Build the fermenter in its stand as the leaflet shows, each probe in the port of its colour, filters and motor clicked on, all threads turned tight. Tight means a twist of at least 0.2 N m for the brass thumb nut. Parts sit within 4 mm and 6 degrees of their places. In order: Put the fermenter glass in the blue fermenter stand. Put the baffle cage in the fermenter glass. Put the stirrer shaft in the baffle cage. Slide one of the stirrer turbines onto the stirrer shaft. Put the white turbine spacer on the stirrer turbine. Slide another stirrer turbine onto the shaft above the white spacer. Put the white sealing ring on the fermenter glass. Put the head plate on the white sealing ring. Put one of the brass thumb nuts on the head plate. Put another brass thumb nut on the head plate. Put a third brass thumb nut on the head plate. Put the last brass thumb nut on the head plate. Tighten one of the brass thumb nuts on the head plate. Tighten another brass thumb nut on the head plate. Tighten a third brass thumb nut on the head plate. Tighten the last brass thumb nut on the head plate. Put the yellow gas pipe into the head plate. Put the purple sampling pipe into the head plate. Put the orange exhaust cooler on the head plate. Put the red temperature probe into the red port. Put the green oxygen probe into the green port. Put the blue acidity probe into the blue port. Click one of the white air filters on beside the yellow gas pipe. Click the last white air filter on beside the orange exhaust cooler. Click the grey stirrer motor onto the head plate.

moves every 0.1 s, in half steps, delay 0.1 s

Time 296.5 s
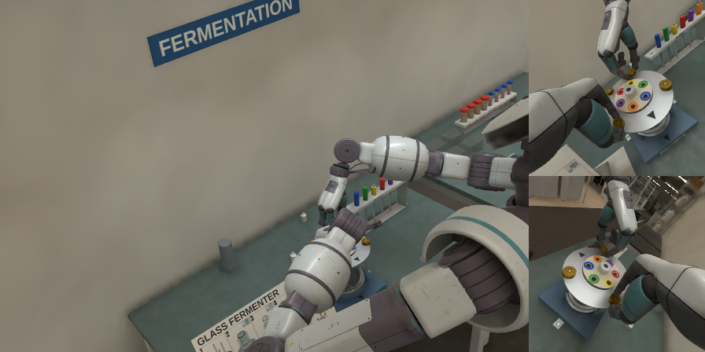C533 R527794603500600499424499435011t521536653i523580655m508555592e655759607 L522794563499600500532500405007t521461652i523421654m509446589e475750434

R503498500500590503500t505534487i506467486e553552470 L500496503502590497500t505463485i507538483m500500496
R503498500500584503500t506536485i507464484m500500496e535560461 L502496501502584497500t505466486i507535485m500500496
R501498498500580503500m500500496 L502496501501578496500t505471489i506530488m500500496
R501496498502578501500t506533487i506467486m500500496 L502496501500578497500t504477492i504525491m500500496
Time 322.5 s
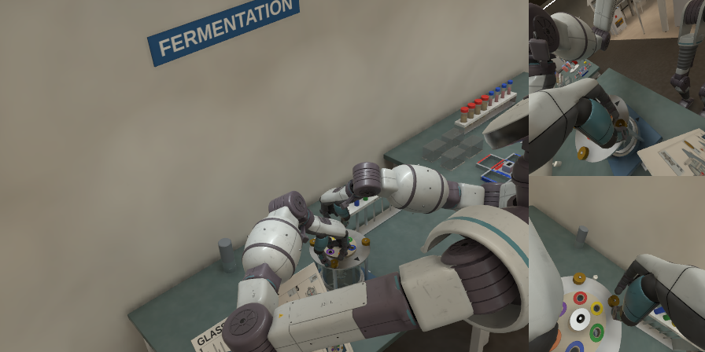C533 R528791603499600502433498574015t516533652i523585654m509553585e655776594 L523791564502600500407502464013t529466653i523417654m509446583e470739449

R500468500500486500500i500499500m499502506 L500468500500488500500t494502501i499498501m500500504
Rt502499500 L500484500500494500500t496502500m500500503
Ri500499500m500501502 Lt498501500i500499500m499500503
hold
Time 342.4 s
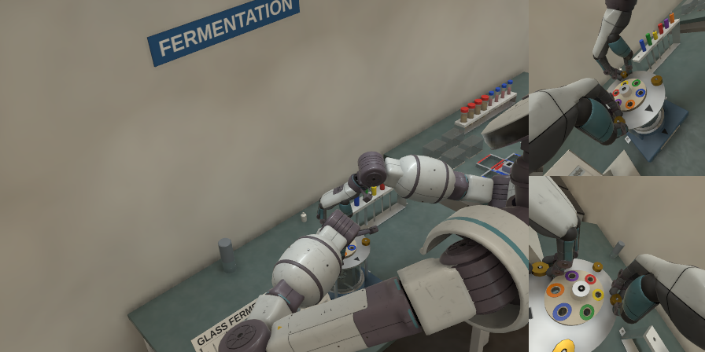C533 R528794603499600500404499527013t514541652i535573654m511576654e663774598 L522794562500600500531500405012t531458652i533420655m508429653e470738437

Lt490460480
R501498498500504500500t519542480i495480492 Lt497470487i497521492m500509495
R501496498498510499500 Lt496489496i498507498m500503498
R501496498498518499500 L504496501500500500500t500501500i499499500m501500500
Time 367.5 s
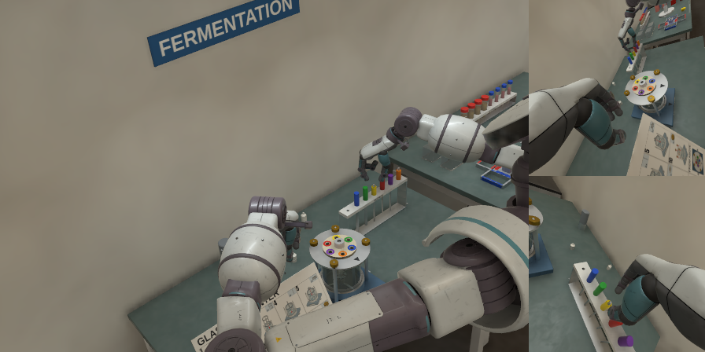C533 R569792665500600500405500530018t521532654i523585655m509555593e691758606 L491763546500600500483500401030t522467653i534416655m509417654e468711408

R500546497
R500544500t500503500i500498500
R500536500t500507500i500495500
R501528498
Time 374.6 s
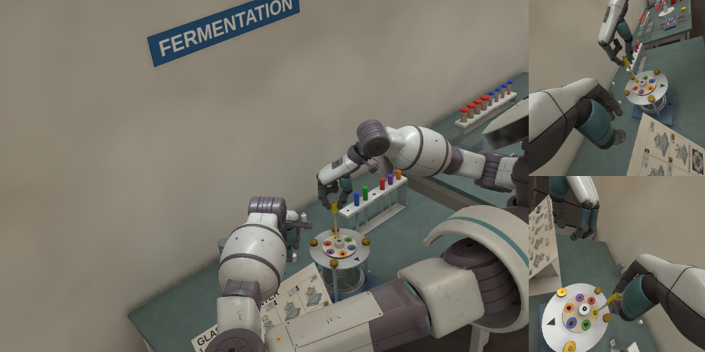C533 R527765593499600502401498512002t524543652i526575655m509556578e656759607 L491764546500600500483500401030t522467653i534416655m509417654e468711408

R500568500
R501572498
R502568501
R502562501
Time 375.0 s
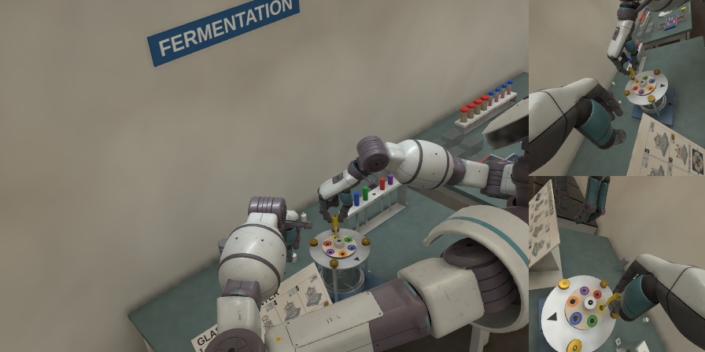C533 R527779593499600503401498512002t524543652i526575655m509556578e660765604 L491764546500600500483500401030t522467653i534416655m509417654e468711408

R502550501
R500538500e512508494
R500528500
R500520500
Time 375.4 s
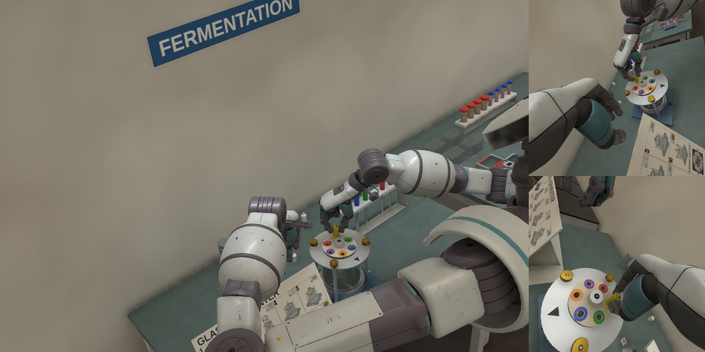C533 R527788593499600503401498512002t524543652i526575655m509556578e662768602 L491763546500600500483500401030t522467653i534416655m509417654e468711408

R500512500
Rt502520493i502479492
hold
hold
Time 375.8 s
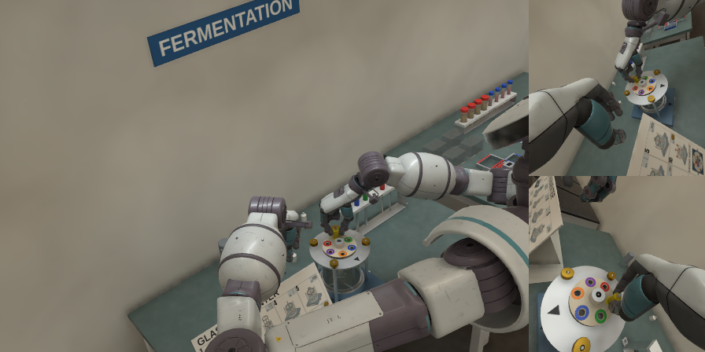C533 R527789593499600503401498512003t524543653i525575654m509556578e663769602 L491763546500600500483500401030t522467653i534416655m509417654e468711408

Rt501510497i502489497
Rt500501500i501500500
Rt500499500i500501500
hold
Ri500500499
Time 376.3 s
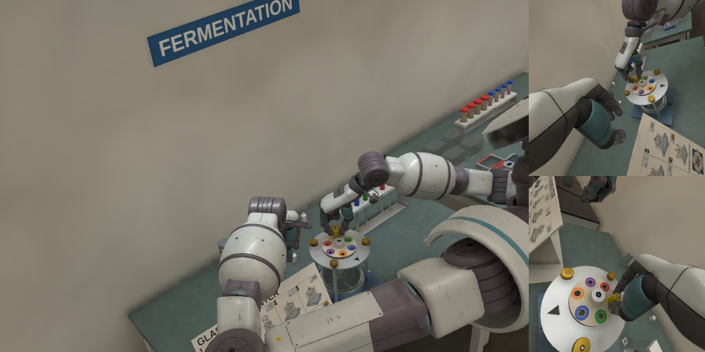C533 R527789593499600503401498512006t524541653i525577655m509556578e663769602 L491764546500600500483500401030t522467653i534416655m509417654e468711408

Rt500499500i500501500
Rt500495500i500505500m500500501
Rt499492500i499507500m500499506
Rt498494500i498504500m500498509
Rm500498509
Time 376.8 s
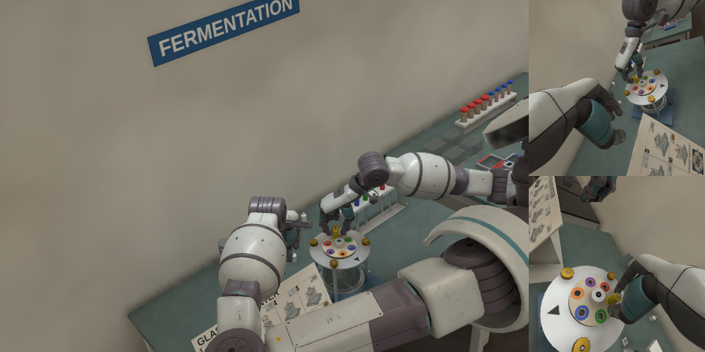C533 R527789593499600503401498512015t523534653i524583655m509555584e663769602 L491764546500600500483500401030t522467653i534416655m509417654e468711408

Rm500500507
Rm500499504
Rm500500503
Rm500500502
hold
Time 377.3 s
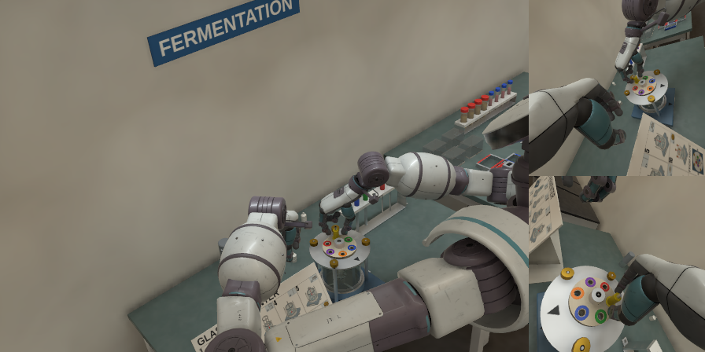C533 R527789593499600503401498512015t522533653i523583655m509554592e663769602 L491763546500600500483500401030t522467653i534416655m509417654e468711408

R500490500
R500470500
R505450506t500498500i500502500
R515438519500502500500
R530452543500504500500
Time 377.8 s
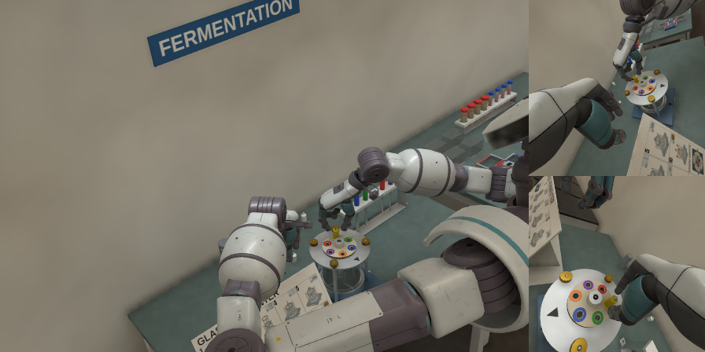C533 R528782594498600503401498512016t522532653i523584655m509554592e662765604 L491763546500600500483500401030t522467653i534416655m509417654e468711408

R547478569498506499500
R561504588498508499500
R566512594498508499500
R566510594500508500500
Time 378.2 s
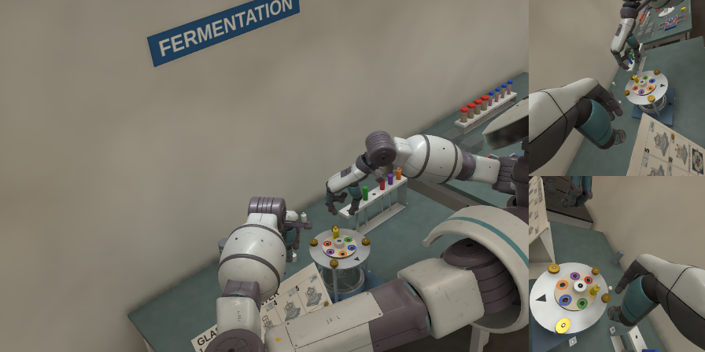C533 R538779608499600502401499517018t522531653i523585655m509554592e674761606 L491764546500600500483500401030t522467653i534416655m509417654e468711408

R565508593500508500500
R563510592498508499500
R563510592498508499500
R564510594500510500500
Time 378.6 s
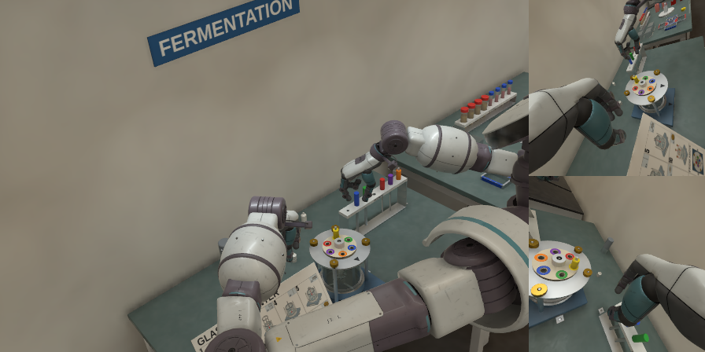C533 R551781627499600501402499522018t522531653i523585655m509554592e687757607 L491763546500600500483500401030t522467653i534416655m509417654e468711408

R564510594500510500500
R565512593500508500500e546476503
R565510593500508500500e543474503
R565510593500508500500
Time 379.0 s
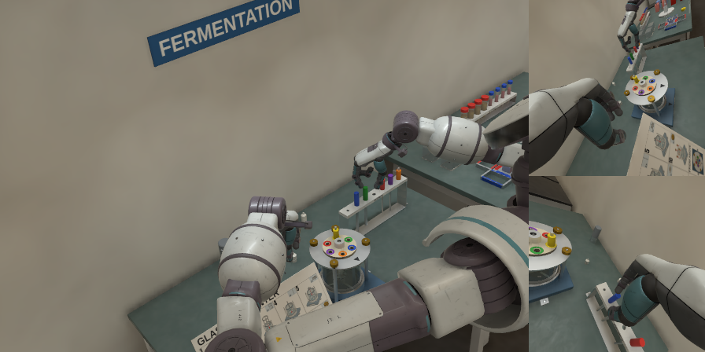C533 R564783646499600501404499528018t522531653i523585655m509554592e697753607 L491764546500600500483500401030t522467653i534416655m509417654e468711408

R563510592498508499500
R565510593500508497500
R563510592501508498500
R559510584500508500500
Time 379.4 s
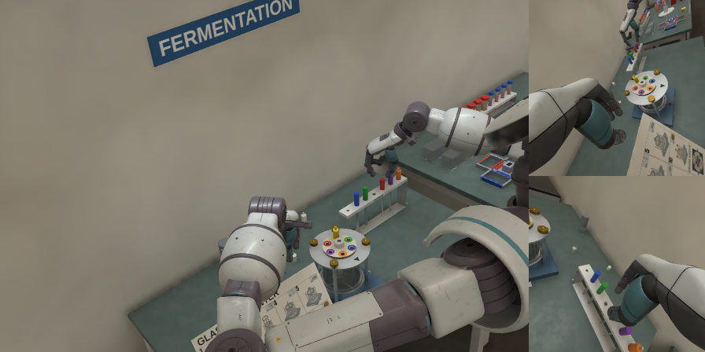C533 R577785665500600500406500533018t522531653i523585655m509554592e702749607 L491764546500600500483500401030t522467653i534416655m509417654e468711408

R549514571500508500500
R533518548
R518522526
R505520509
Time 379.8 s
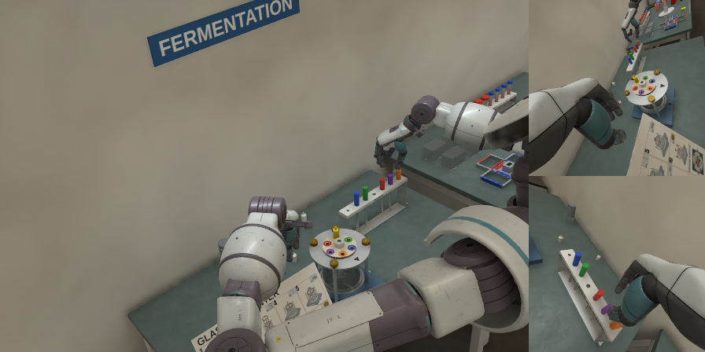C533 R586788678500600500407500537018t522531653i523585655m509554592e703749607 L492763546500600500483500401030t522467653i534416655m509417654e468711408

hold
R500504500
hold
hold
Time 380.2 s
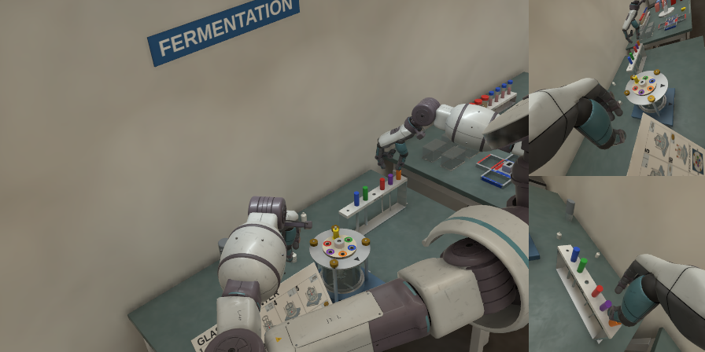C533 R587790679500600500407500537018t522531653i523585655m509554592e703749607 L491763546500600500483500401030t522467653i534416655m509417654e468711408

hold
R498516499
R498532496
R498546496
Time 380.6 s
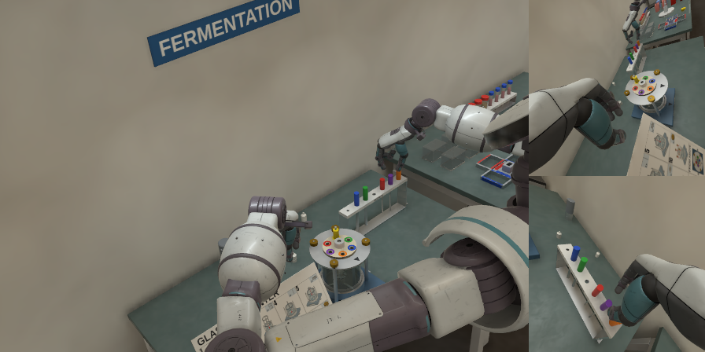C533 R587793679500600500407500537018t522531653i523585655m509554592e703750606 L491764546500600500483500401030t522467653i534416655m509417654e468711408

R500546497t500501500i500499500
R500538500t499504500i500496500
R500528500
R500514500500502500500t500504500i501496500
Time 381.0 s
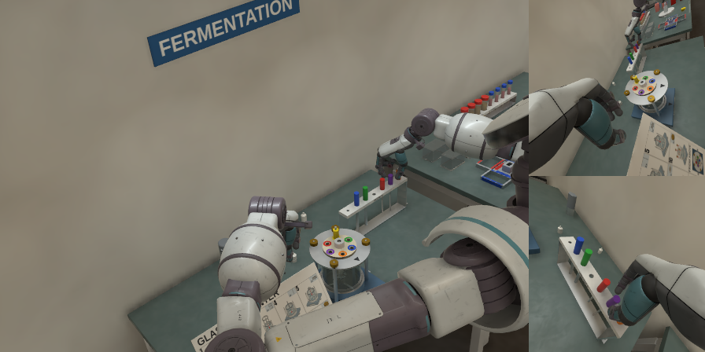C533 R586801678500600500407500537014t521534653i523582655m509554592e703753605 L491763546500600500483500401030t522467653i534416655m509417654e468711408

Rt500503500i500496500
Rt500503500i500497500
Rt500503499i500496499
Rt500499500i500499500
Rt500502500i500497500
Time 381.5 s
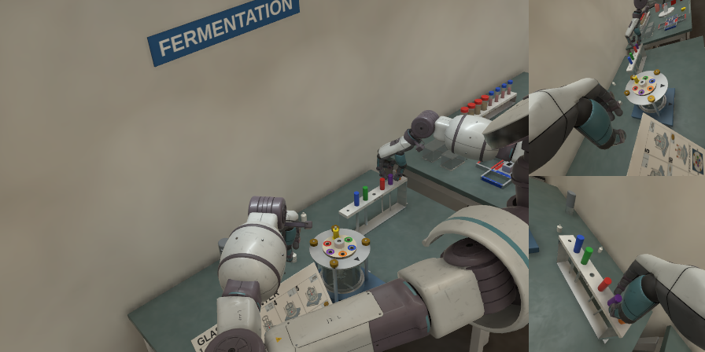C533 R587802678500600500408500538008t521538653i523577655m509554592e703754605 L491764546500600500483500401030t522467653i534416655m509417654e468711408

Rt500502501
Rt500503500i500496500
Rt500499500i500499500
Rt501508498i502491498m500500499
Rt502517495i503483494m500500496
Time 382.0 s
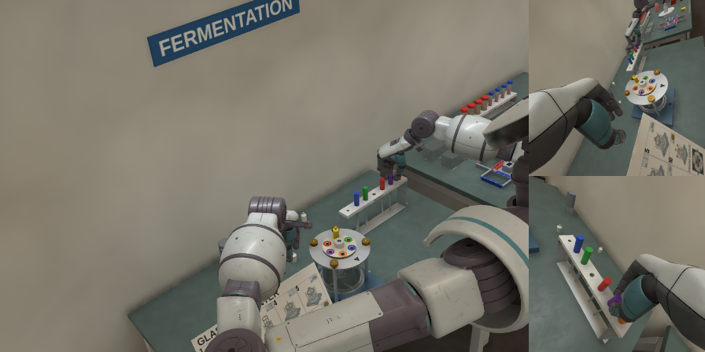C533 R586802678500600500408500538006t521538653i524576655m509554592e703754605 L491764546500600500483500401030t522467653i534416655m509417654e468711408

Rt502523493i503479492
Rm500500496
Rt502523492i504479492m500500496
Rm500500496
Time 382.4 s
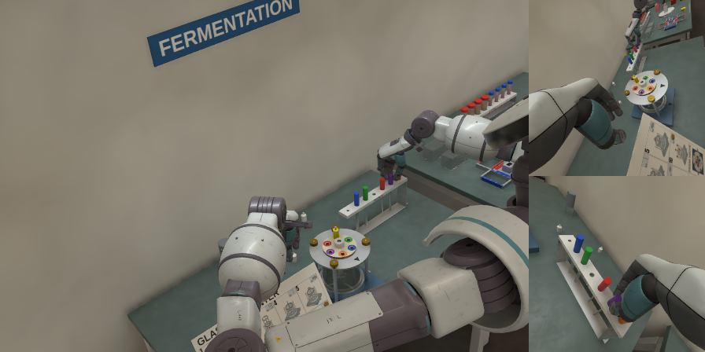C533 R587802678500600500408500538003t521541653i524574654m509554588e703754605 L491764546500600500483500401030t522467653i534416655m509417654e468711408

Rm500500496
R500498500
R500480500t503521493m500500496
R500456500
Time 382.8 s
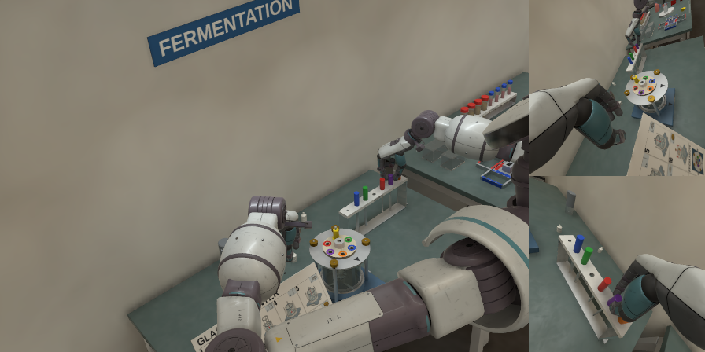C533 R586801678500600500408500538002t521541653i525574655m509554583e703753605 L491764546500600500483500401030t522467653i534416655m509417654e468711408

R500428500
R501412498m500501498e505464516
R500402500e504460518
R500400500
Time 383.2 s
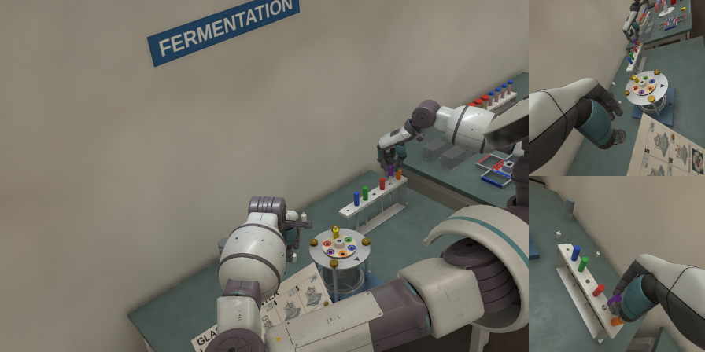C533 R587786678500600500408500538003t521541653i525574655m509555580e704747608 L491763546500600500483500401030t522467653i534416655m509417654e468711408

R500404500
R498400499
R496394495
R493388487
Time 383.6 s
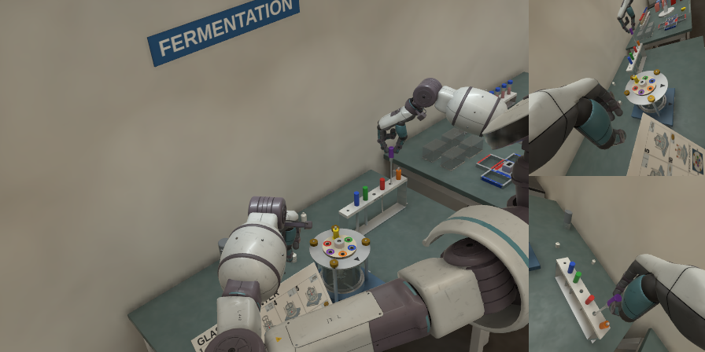C533 R587766678500600500408500538003t521541653i525574655m509555579e703740611 L491764546500600500483500401030t522467653i534416655m509417654e468711408

R486390476
R475394463
R465406448
R457416434e474474518
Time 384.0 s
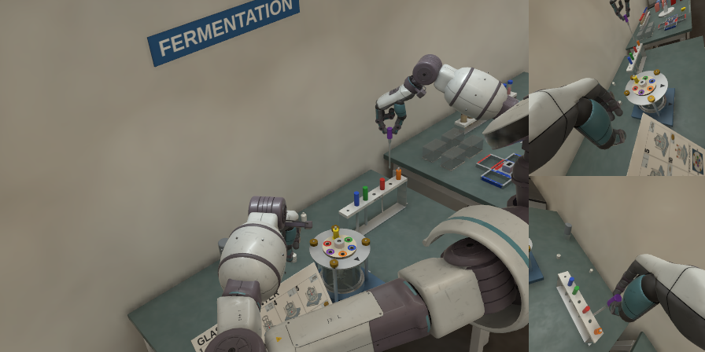C533 R583744672500600501408500538003t521541653i525574655m509555579e698734615 L492764546500600500483500401030t522467653i534416655m509417654e468711408

R450434421499502502500e471480515
R445446414t504522493
R440460408500502500500
R439468405498502499500
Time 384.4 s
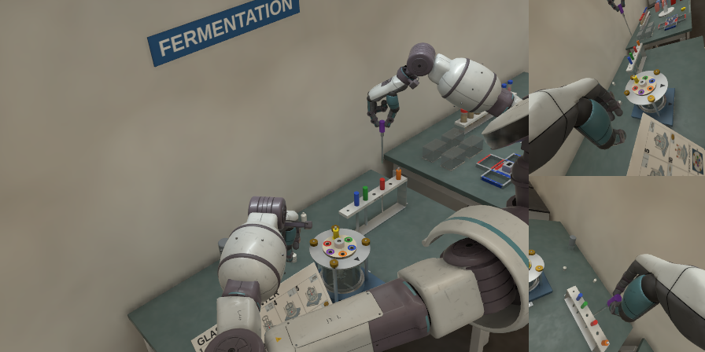C533 R573731656499600501408499539003t522541653i525574655m509555579e691731618 L491763546500600500483500401030t522467653i534416655m509417654e468711408

R438478404
R438480404499502502500
R436488403
R436494403500502500500
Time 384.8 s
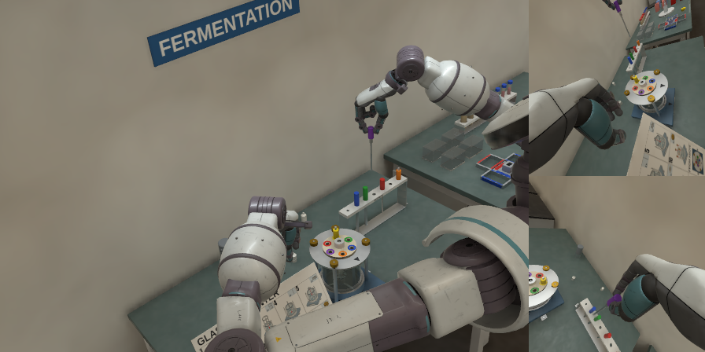C533 R560726636499600500409499541003t522541653i525574655m509555579e680732620 L491764546500600500483500401030t522467653i534416655m509417654e468711408

R436502403498502499500
R436508403
R436516403500502500500
R438520404500502500500e431510495
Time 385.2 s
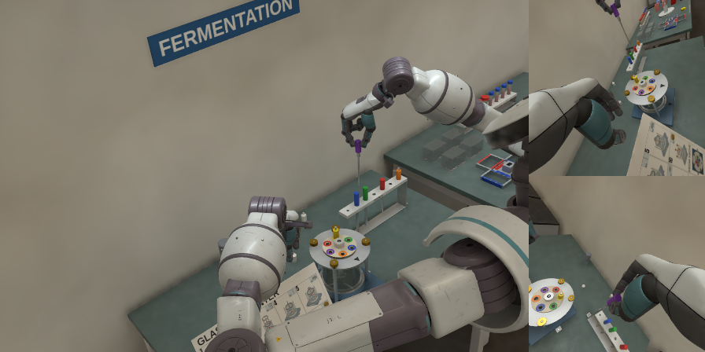C533 R547727616500600500409500542003t522541653i525574655m509555579e665734620 L491764546500600500483500401030t522467653i534416655m509417654e468711408

R439524405
R441528406499502502500
R439534405
R439536405500502500500
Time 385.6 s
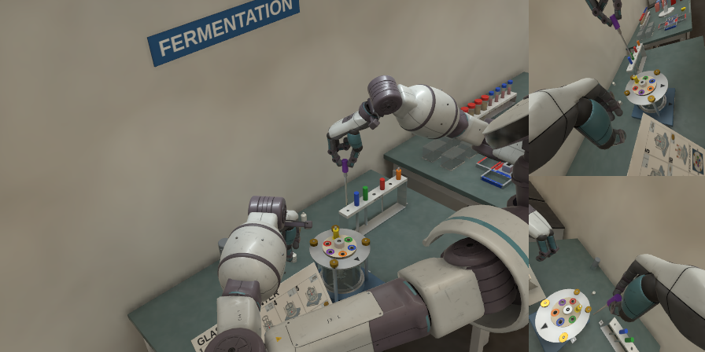C533 R535732597500600500410500544003t522541653i525574655m509555579e650738617 L491764546500600500483500401030t522467653i534416655m509417654e468711408

R442542412500502500500
R447552418500502500500
R462564441
R480566464
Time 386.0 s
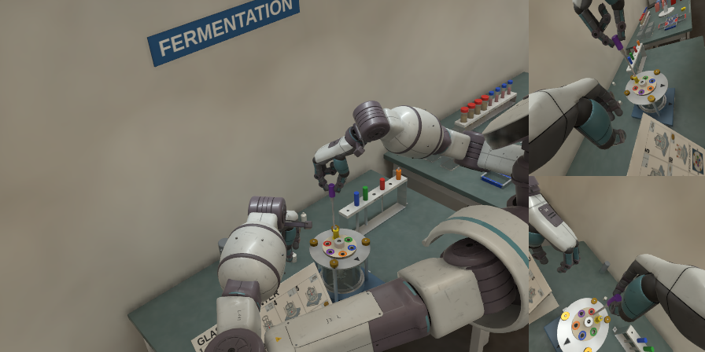C533 R523742579500600500411500545003t522541653i525574655m509555579e637744612 L491764546500600500483500401030t522467653i534416655m509417654e468711408

R493556487e507526490
R498538496
R500520500t505522493
hold
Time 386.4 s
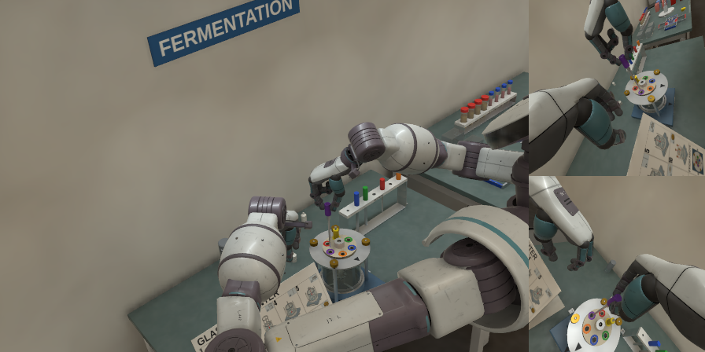C533 R521752576500600500411500545003t522541653i525574655m509555579e638748610 L492763546500600500483500401030t522467653i534416655m509417654e468711408

hold
hold
hold
R499504502501500498500
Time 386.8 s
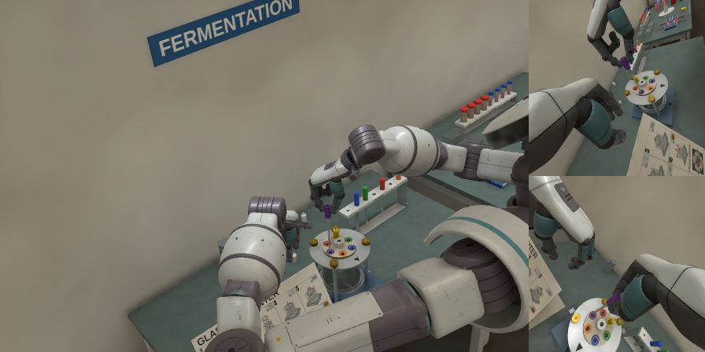C533 R521752576500600500411500545003t524541653i525574655m509555579e638748610 L491764546500600500483500401030t522467653i534416655m509417654e468711408

R497508500504500498500
R496510499
R498510499501500498500t501522492
R500510500501500498500
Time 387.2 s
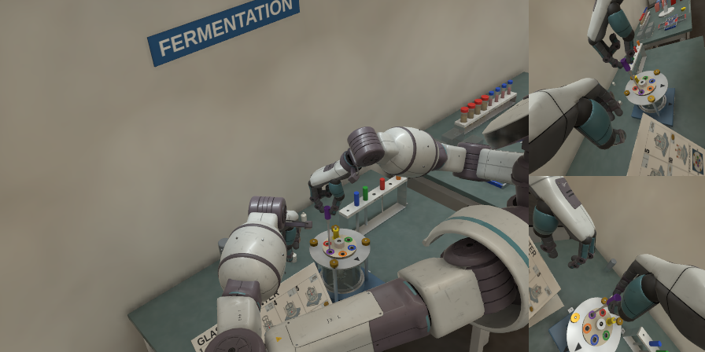C533 R521754576501600502411500545003t524541653i525574655m509555579e638748610 L491764546500600500483500401030t522467653i534416655m509417654e468711408

R500512500
R500512500
R500510500
R500506500
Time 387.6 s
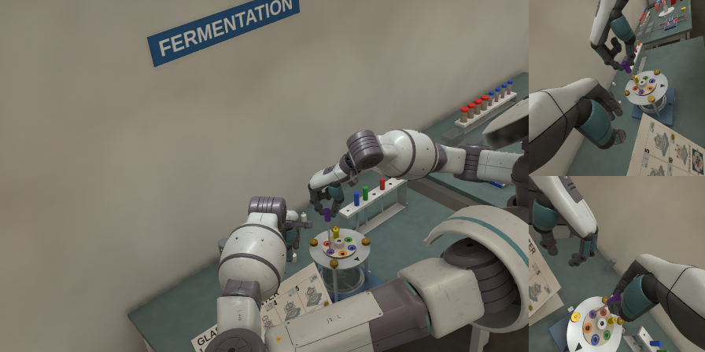C533 R521756576501600502411500545003t524541653i525574655m509555579e638749610 L491764546500600500483500401030t522467653i534416655m509417654e468711408

hold
hold
hold
R500518500
R500536500
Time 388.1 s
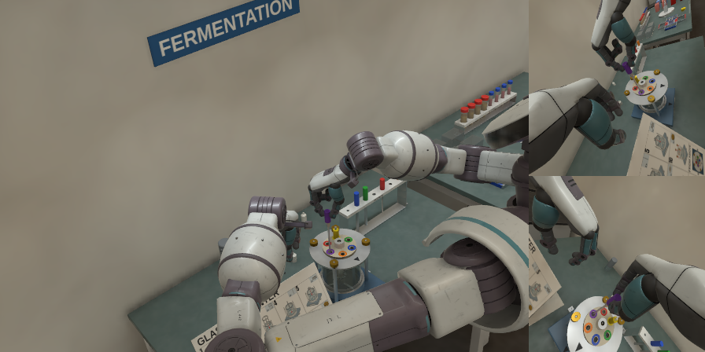C533 R521757576501600502411500545003t524541653i525574655m509555579e639750610 L491763546500600500483500401030t522467653i534416655m509417654e468711408

R500556500
R500562500
R501570498
R501570498e523528490
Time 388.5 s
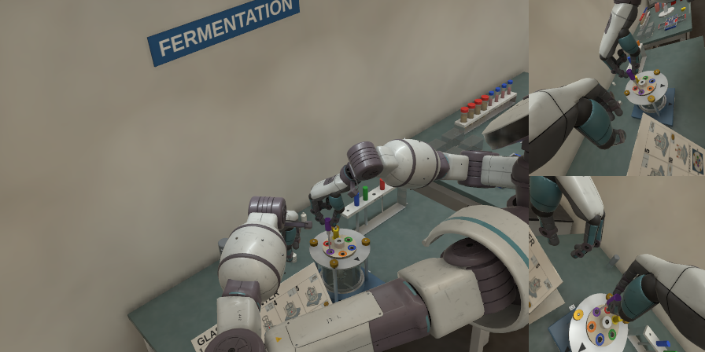C533 R521769576502600502411500545003t524541653i525574655m509555579e643756607 L491764546500600500483500401030t522467653i534416655m509417654e468711408

R500568500e522524491
R500564500
R502552501
R500538500
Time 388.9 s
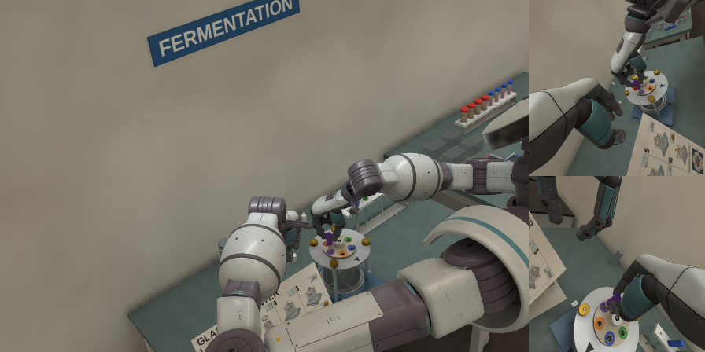C533 R521782576501600502411500545003t524541653i525574655m509555579e647761605 L491764546500600500483500401030t522467653i534416655m509417654e468711408

R500526500
R501520498
R500512500
hold
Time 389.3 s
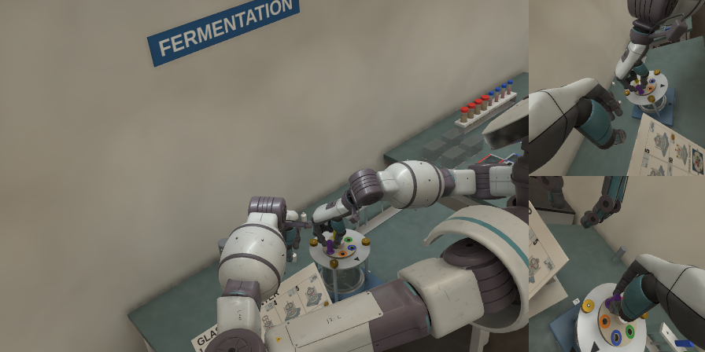C533 R521787576501600502411500545003t524541653i525574655m509555579e648763604 L491763546500600500483500401030t522467653i534416655m509417654e468711408

hold
hold
Rt500511497i501489497
Rt501500500i500499500
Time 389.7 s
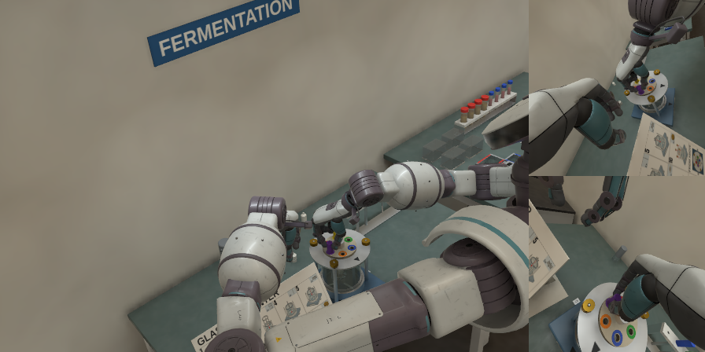C533 R521788576501600502411500545003t524541653i525574655m509555579e648763604 L491764546500600500483500401030t522467653i534416655m509417654e468711408

Rt500499500i500501500
hold
Rt500500499
Rt500499500i500500499
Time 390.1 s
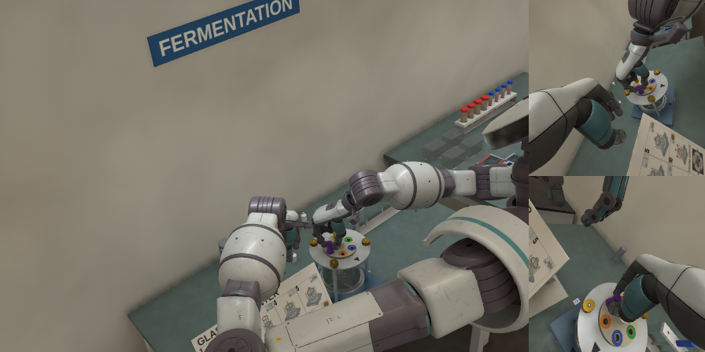C533 R521788576501600502411500545006t524539653i525576655m509555579e648763604 L491764546500600500483500401030t522467653i534416655m509417654e468711408

Rt500495500i500504500m500500501
Rt499493500i499507499m500499506
Rt498495500i498506500m500500507
Rm500500507
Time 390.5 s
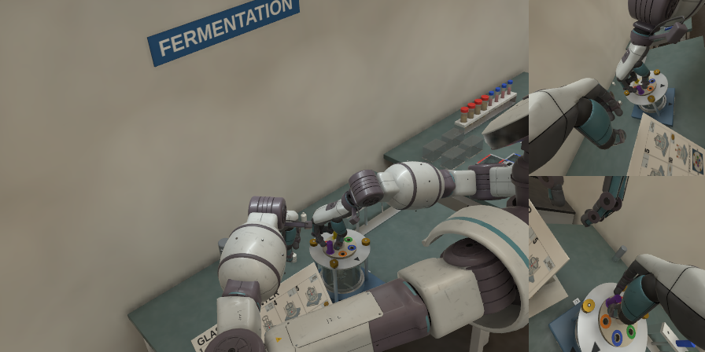C533 R521788576501600502411500545015t523533653i524582654m509555584e648763604 L491764546500600500483500401030t522467653i534416655m509417654e468711408

Rt499500500m500500507
Rm500500503
Rm499500503
Rm499500503
hold
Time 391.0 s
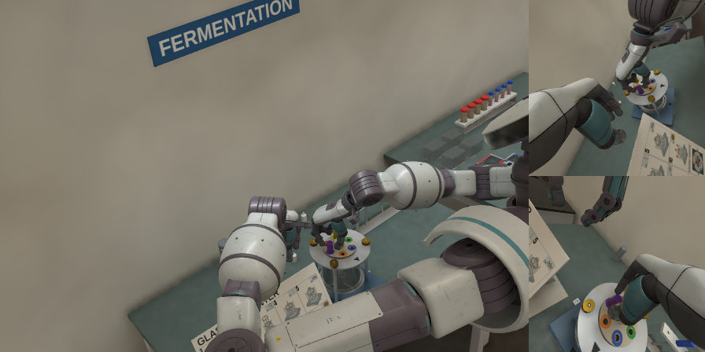C533 R521788576501600502411500545016t522533653i523583655m509555590e648763604 L491764546500600500483500401030t522467653i534416655m509417654e468711408

R500490500m500500502
R500472500
R507452510500498500500t500498500i500502500
R521444529498494499500
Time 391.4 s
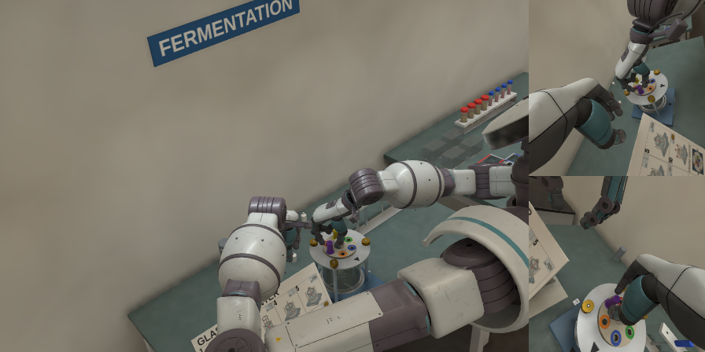C533 R521784576501600502411500545015t522533653i523583655m508554593e647761605 L491763546500600500483500401030t522467653i534416655m509417654e468711408

R537450551498488499500e547458531
R551462572500482500500e576458533
R560474586500480500500e591460530
R563482592497478500500e596464523
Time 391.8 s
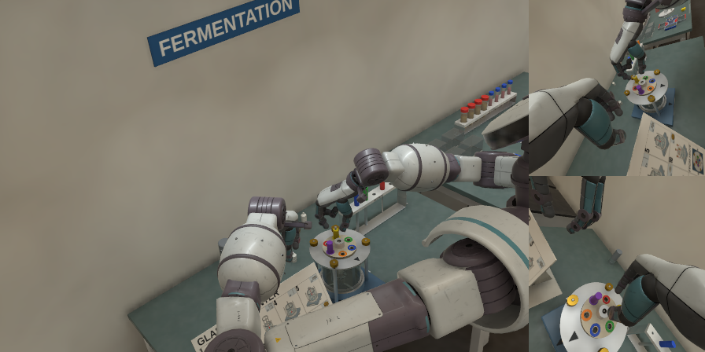C533 R529774587501600503407500536018t522531653i523585655m508554593e660753611 L491763546500600500483500401030t522467653i534416655m509417654e468711408

R562480590497478500500
R560478589499478502500
R560482589500478500500
R562486590498478499500
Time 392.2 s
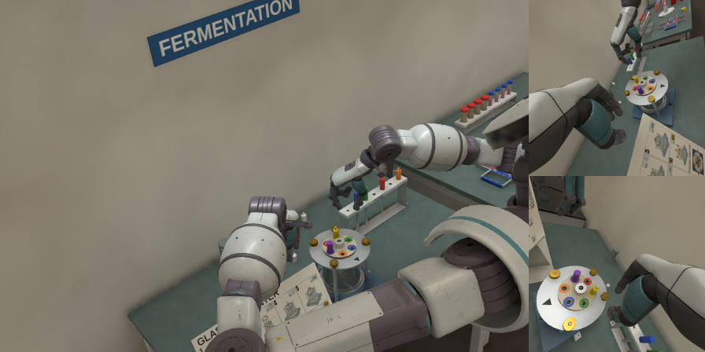C533 R541771606500600502402500521018t522531653i523585655m508554593e678746614 L491764546500600500483500401030t522467653i534416655m509417654e468711408

R563488592498478499500
R563494592497478500500
R562500590499478502500
R562506590500480500500
